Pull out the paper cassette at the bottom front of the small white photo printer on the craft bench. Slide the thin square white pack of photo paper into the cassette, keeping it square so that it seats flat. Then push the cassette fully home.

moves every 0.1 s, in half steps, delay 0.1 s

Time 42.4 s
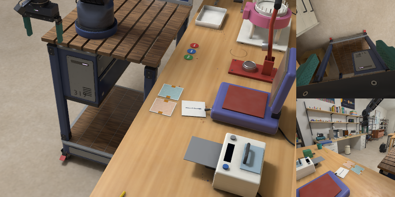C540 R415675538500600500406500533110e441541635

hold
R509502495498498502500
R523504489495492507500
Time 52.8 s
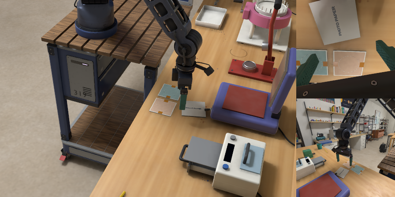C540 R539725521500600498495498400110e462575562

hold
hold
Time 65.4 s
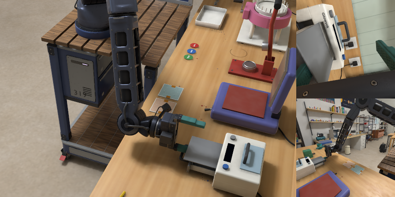C540 R549712456594500467500400500110e478606540

R438500524
R425498528
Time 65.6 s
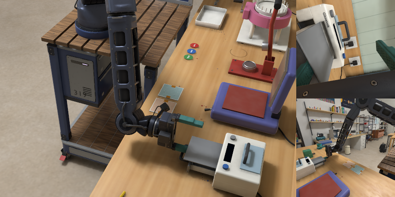C540 R547712457594500467500400500110e477605540

R425498528
R433498525
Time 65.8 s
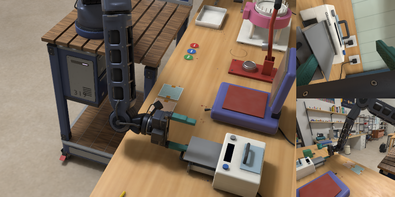C540 R541712459594500467500400500110e475604540

R450500518e484490504
R463500513
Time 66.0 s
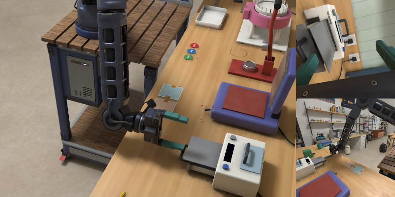C540 R536712461594500467500400500110e472602541

hold
hold
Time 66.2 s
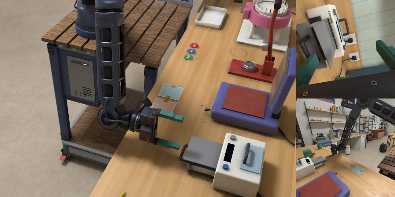C540 R533712462594500467500400500110e471602541

hold
hold
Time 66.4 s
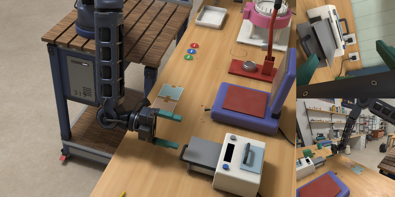C540 R532712462594500467500400500110e471602541

R504506500503500506500
R508514497503500510500
R510522497503500510500
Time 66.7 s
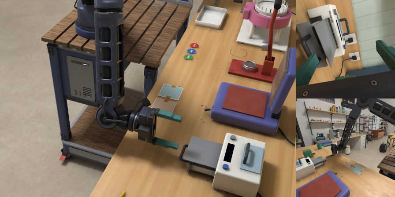C540 R532712462594501467501400499110e471601541

R508526497
R512524497
